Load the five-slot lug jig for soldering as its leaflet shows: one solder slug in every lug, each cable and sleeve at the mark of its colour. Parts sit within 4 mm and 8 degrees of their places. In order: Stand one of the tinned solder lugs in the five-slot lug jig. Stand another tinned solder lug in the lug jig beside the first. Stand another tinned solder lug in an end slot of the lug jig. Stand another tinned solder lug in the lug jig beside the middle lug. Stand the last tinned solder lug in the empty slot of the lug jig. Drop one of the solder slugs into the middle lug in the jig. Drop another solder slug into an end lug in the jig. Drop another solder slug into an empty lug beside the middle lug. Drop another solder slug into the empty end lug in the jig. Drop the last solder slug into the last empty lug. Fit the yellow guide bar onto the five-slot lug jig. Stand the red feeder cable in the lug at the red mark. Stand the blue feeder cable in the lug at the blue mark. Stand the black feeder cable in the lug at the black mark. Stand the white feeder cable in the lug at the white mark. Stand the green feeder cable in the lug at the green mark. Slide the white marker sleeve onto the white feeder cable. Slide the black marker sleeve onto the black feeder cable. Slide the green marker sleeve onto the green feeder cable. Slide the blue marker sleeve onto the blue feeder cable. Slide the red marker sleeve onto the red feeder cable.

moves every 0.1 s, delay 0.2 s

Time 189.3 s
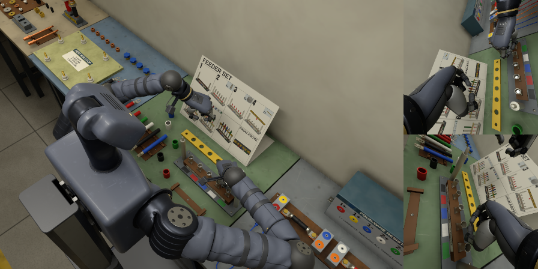C553 R518788410500600500485500599001t518534606i518557608m507544568r490541560l479540554e561725317 L500753457502599512402500520009t517470606i518436608m506457574r490460566l478461559e408741478

R498505499
R500503500
hold
hold
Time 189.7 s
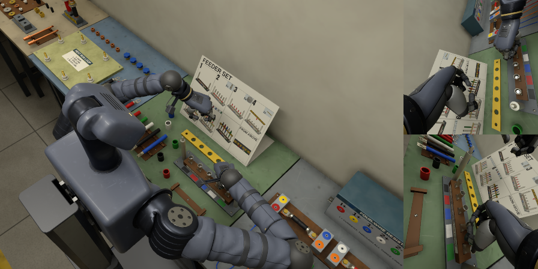C553 R517790410500600500485500599001t518534606i518557608m507544568r490541560l479540554e561726318 L500753457502599512402500520009t517470606i518436608m506457574r490460566l478461559e408741478

hold
Rt500501500i500499499
Rt500499500i500499500
Rt500498500i500502500
